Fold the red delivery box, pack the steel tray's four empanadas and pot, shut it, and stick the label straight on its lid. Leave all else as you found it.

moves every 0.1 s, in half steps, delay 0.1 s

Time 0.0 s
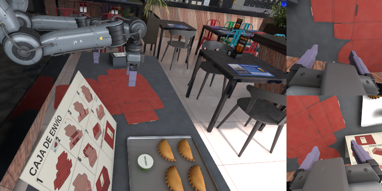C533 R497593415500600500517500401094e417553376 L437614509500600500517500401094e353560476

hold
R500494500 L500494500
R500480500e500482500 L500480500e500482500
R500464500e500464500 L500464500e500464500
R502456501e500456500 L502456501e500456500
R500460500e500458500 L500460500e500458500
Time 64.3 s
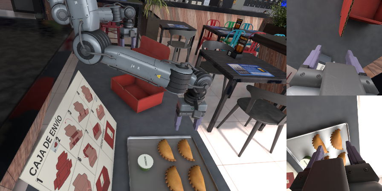C533 R560621370507600501599493509066e469548379 L488594524505600495415502448074e403548491

R509558479498500499500e521492476 L535484524500548497500
R500520493 L511494508
hold
hold
hold
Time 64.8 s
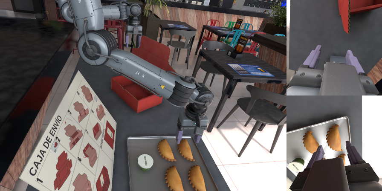C533 R561628368507600501599493510066e472547376 L492592528505600494406503467074e409546493

hold
R501540498
R504576498500498500500
R501562498
R501530498
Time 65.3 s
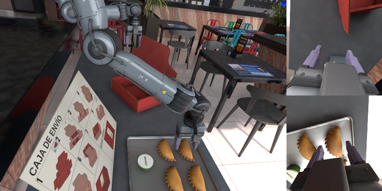C533 R561639367507600501599493510066e476545374 L492592528505600494406503466074e409546493

R500514500
R500508500
R500504500
hold
hold
R500502500500500500497
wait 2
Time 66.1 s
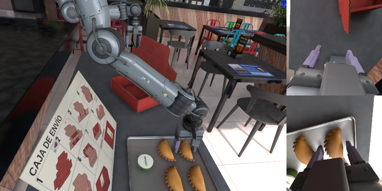C533 R561642367507600501599493510066e479544374 L492592528505600494406503466074e409546493

hold
R500502500500500500497
R500502500500500500497
R502500501500500497497
R502500501500500497500 L500500500
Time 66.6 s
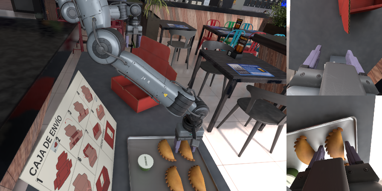C533 R561642367506600501599494510059e479544374 L492592528505600494406503466074e409546493

R500502500500500500497
hold
R502500501500500500497
hold
R502500501501500498497
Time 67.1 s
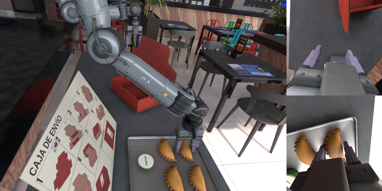C533 R561642367507600501599493510054e479544374 L492592528505600494406503466074e409546493

hold
R498492499
R498474499500500500497
R499444504500496500500
R496408515501490498500
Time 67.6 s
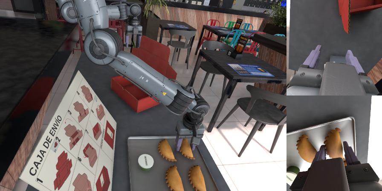C533 R561635368507600501599493512052e475545374 L492592528505600494406503466074e409546493

R481406538501482498500
R460438575502472497500e437518543
R449468604504466495500e433516545
R443482615504464495500e435510533
R444486616502464494500e439506521
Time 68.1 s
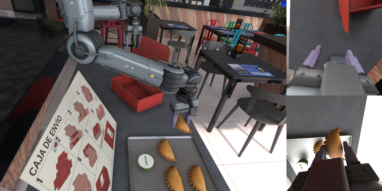C533 R550619389511599505592488537052e458550383 L492592528505600494406503466074e409546493

R444488616502464494500
R442488616504464495500
R444486613504468495500
R443490612501478496500
R438494611501490498500
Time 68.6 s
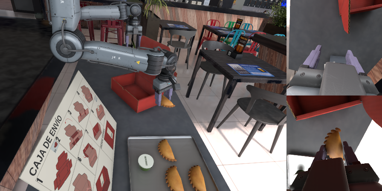C533 R536616417513599510578483561052e447550384 L492592528505600494406503466074e409546493

R435498612
R435500609
R433502608
R435502606
R433502608
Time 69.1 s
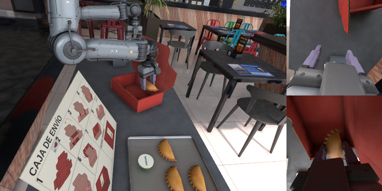C533 R518616448513599511576483562052e448549378 L492592528505600494406503466074e409546493

R433502608
R437516603e531502541
R448540591e527502553
R468572569e523500555
R492602537e520496553
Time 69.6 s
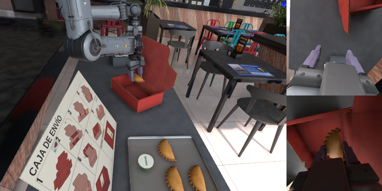C533 R502623475513599511576483562052e458550386 L492592528505600494406503466074e409546493

R505598514e515496544
R505564504
R502530501
R503508500
hold
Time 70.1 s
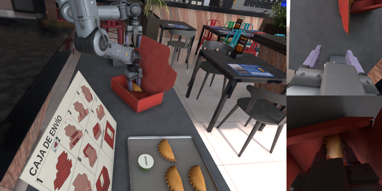C533 R502641478513599511576483562052e461549397 L492592528505600494406503466074e409546493

hold
hold
R500502500500500500515
R500500500
hold
hold
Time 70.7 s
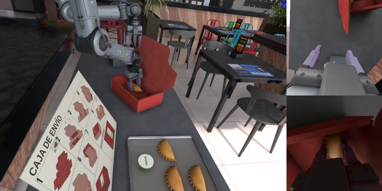C533 R503641478513599511576483562052e462549397 L492592528505600494406503466074e409546493

hold
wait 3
R498496499
R498490499
R498460496
R494414491
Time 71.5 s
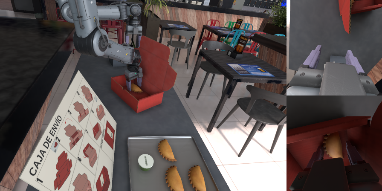C533 R502640478513599511576483562067e461549396 L492592528505600494406503466074e409546493

R502398471
R521410443
R545440418
R559472402
R565490394
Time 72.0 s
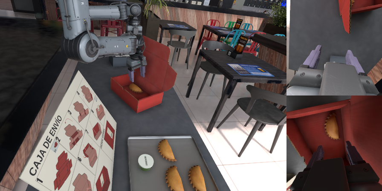C533 R508617464513598511576482562067e453550380 L492592528505600494406503466074e409546493

R567496392
R567498392e464498498
R567496392e470498510
R564498393500504500500e482500517
R563498390499510502500e496502522
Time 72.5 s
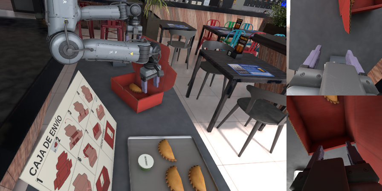C533 R525616437513598511576483562067e445550380 L492592528505600494406503466074e409546493

R557498388498516503500e506504525
R552498386498522503500
R547500382498524503500
R544500380498524503500
R545500381498526503500
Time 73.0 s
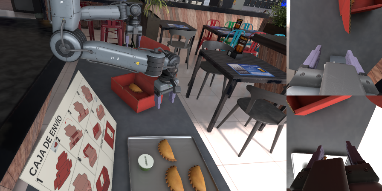C533 R540616405512599509586485550067e447550386 L492592528505600494406503466074e409546493

R545500381498526503500
R545500381498524503500
R542500381496524505500
R542498381496526505500
R544498380498526503500
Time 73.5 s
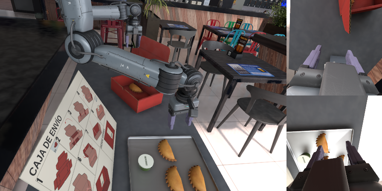C533 R552616372510599505595489528067e461549383 L492592528505600494406503466074e409546493

R544502380498524503500
R542506381498524503500e561474446
R537530402497522500500
R527570435497516500500
R511572463497510500500
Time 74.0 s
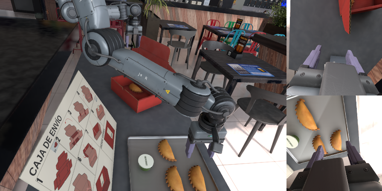C533 R564619341507600502600492505067e478543369 L492592527505600494406503466074e409546493

R502536484
hold
R499502502
hold
R503522500
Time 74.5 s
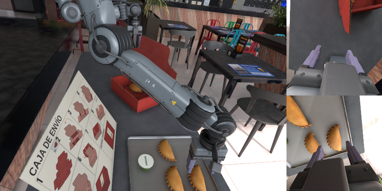C533 R565628336507600500600493501067e484539364 L492592528505600494406503466074e409546493

R506558499
R506568499
R502544497500502500500
R500520497
R498512499
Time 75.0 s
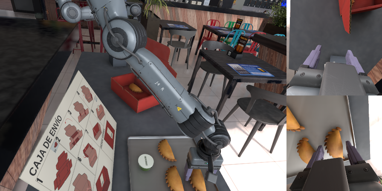C533 R566640336507600500600493500067e494533362 L492592528505600494406503466074e409546493

R500508500
hold
hold
R502502501500500500497
hold
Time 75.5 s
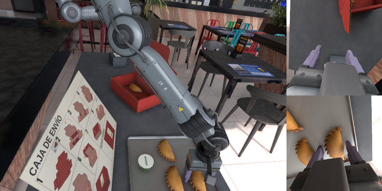C533 R566642336507600500600493500067e496531361 L492592528505600494406503466074e409546493

hold
R502500501500498497500
hold
R499502502500500500497
hold
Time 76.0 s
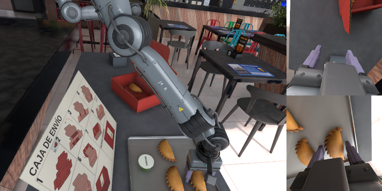C533 R566642336507600500600493501061e497531361 L492592528505600494406503466074e409546493

R502502501501500498497
hold
R500500500498500499497
hold
R500502500500500500497
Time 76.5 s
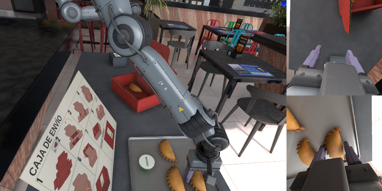C533 R566642336507600500600493501055e496532361 L492592528505600494406503466074e409546493

hold
R502500501501500498497
hold
hold
R500500500
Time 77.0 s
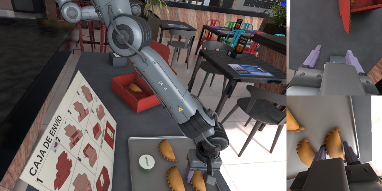C533 R566642336507600500600493501052e496531361 L492592528505600494406503466074e409546493

R500486500500500500497e478518509
R502466501e457530510
R497440508e441536505
R496414512e436536509
R486418535500498500500
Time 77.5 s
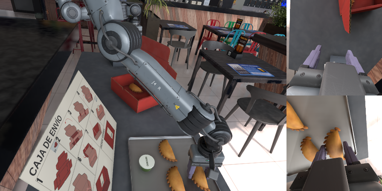C533 R566634337507600500600493501051e488537363 L492592528505600494406503466074e409546493

R470446575500494500500
R459472610503486500500
R455488622504476498500
R455490622502468497500
R455492622502466497500
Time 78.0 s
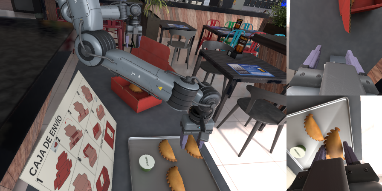C533 R558620358508600502599491511051e469547375 L492592528505600494406503466074e409546493

R457492623504466495500
R457492623504466495500
R455492622504466495500
R455492622504466495500e454502518
R455492622504466495500e460500510
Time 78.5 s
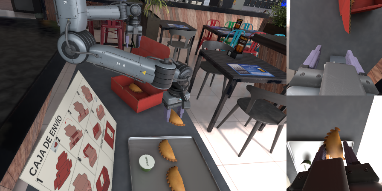C533 R545618391512599506590487542051e453550383 L492592528505600494406503466074e409546493

R455492622502468494500e471498495
R455492619501474496500e481498485
R453496618e492498487
R450500618
R447502616
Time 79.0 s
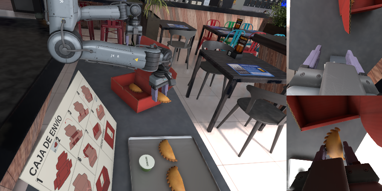C533 R532616425513599510576483563051e446550381 L492592528505600494406503466074e409546493

R449514610
R458540599
R473570575
R491600541
R505600516
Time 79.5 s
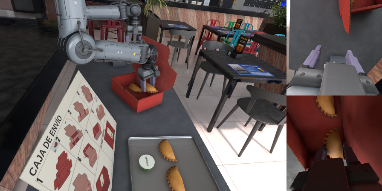C533 R520625452513599510576483562051e455550381 L492592528505600494406503466074e409546493

R508568503e520500523
R504534501e505500514
hold
hold
hold
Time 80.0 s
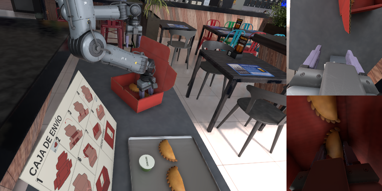C533 R521641455513599511576483562051e461549386 L492592528505600494406503466074e409546493

R500500500500498500500
hold
hold
R500500500500500500515
hold
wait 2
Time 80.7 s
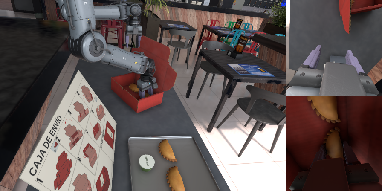C533 R521641455513599511576483563051e461549386 L492592528505600494406503466074e409546493

hold
hold
hold
R498500499
R498496499
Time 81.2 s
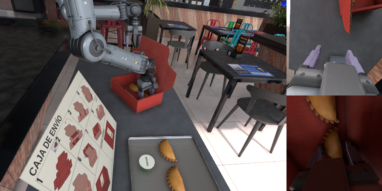C533 R521641455513599511576483563066e461549386 L492592528505600494406503466074e409546493

R500490500
R500464497
R495414494
R499392472
R520408435
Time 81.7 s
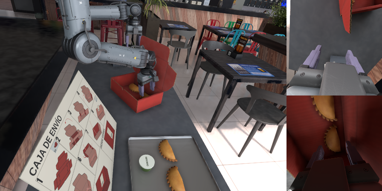C533 R521628453513598511576482563066e458550382 L492592528505600494406503466074e409546493

R534438415502518501500
R533470420504552508500
R529490432508578513500
R530498437509586512500
R528498436507586510500
